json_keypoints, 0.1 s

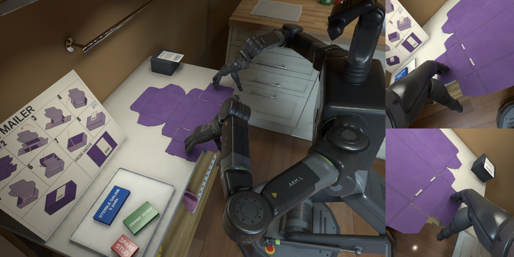R 462 -200 845, -12 0 -99, 99 5 -12, 96, tips 15 -12 123, 21 106 124, 3 108 125, -13 107 122, -28 104 102. L 441 187 845, -13 -1 -99, -99 -5 13, 96, tips 15 12 123, 21 -106 124, 3 -107 125, -13 -107 122, -28 -104 102. Base. Camera 290 770 1539, 23 -67 -70, -94 -35 2
{"right": {"points": [476.8, -199.8, 963.8, 404.6, -203.4, 851.8, 519.6, -197.2, 837.6], "thumb": [15.0, -12.3, 123.0], "index": [21.1, 105.7, 124.2], "middle": [3.3, 107.9, 125.2], "ring": [-12.5, 106.7, 121.6], "little": [-28.2, 104.4, 102.2]}, "left": {"points": [455.7, 188.1, 963.6, 383.2, 183.9, 851.8, 498.1, 189.8, 837.2], "thumb": [15.1, 12.1, 123.0], "index": [21.1, -105.7, 124.2], "middle": [3.4, -106.5, 124.9], "ring": [-12.5, -106.9, 121.5], "little": [-28.1, -104.4, 102.2]}, "base": [0.0, 0.0, 0.000]}

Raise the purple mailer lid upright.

{"right": {"points": [477.8, -200.0, 960.9, 403.6, -203.6, 850.3, 518.2, -197.3, 833.9], "thumb": [14.9, -12.0, 123.1], "index": [21.1, 105.6, 124.3], "middle": [4.2, 102.8, 126.2], "ring": [-12.6, 106.7, 121.6], "little": [-28.2, 104.3, 102.2]}, "left": {"points": [456.6, 188.4, 961.6, 382.3, 183.9, 851.1, 497.0, 190.1, 834.6], "thumb": [15.1, 12.0, 123.1], "middle": [3.4, -101.9, 125.7]}, "base": [0.0, 0.2, 0.000]}
